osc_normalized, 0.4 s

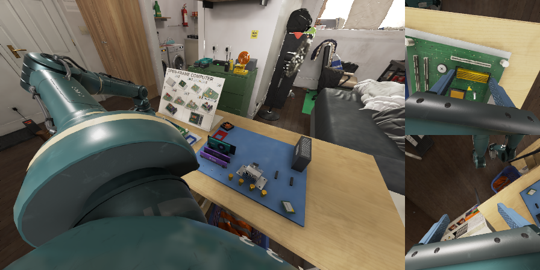R 329 -268 295, 1 1 -100, 0 100 1, 110. L 154 710 50, 1 0 -100, -30 95 0, 78. Base. Head 57 40. Camera 76 72 497, 42 64 -64, 84 -54 0

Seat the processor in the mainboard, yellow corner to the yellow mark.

[0.000, 0.000, 0.000, 0.000, 0.000, 0.000, -1.00, 0.105, -0.236, 0.145, -0.001, -0.037, -0.368, 0.21, 0.000, 0.000, 0.000, 0.000, 0.000]
